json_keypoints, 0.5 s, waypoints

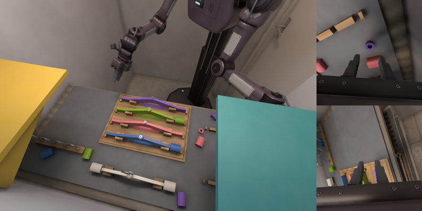R 642 -85 1006, 58 0 -82, -76 -37 -54, 24. L 329 589 944, 31 6 -95, -19 98 0, 42. Base. Camera 778 502 1595, -32 -44 -84, -81 59 -1
{"right": {"points": [572.9, -85.7, 1103.7, 659.0, -77.2, 1017.8, 625.8, -93.7, 994.1]}, "left": {"points": [292.6, 582.2, 1058.1, 323.5, 619.7, 944.1, 335.3, 558.9, 944.1]}, "base": [0.0, 0.0, 0.000]}

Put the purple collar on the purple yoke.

{"right": {"points": [573.0, -85.7, 1103.6, 659.1, -77.2, 1017.6, 625.9, -93.7, 994.0]}, "left": {"points": [300.1, 584.4, 1005.0, 329.9, 621.8, 890.6, 342.1, 561.1, 890.7]}, "base": [0.1, 0.0, 0.000]}
